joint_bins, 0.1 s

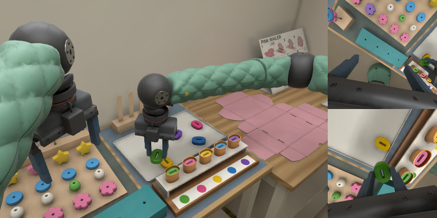R joints 78 35 -79 95 -100 94 -50, 827 -118 106, 0 0 -100, -95 -33 0, 38. L joints 93 34 -83 90 92 -99 56, 858 125 273, 0 0 -100, 0 -100 0, 110. Torso joints 692. Camera 519 323 601, 45 -71 -54, -85 -53 -1

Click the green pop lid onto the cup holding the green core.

128 129 129 132 128 129 145 64 128 128 128 128 128 128 128 255 128
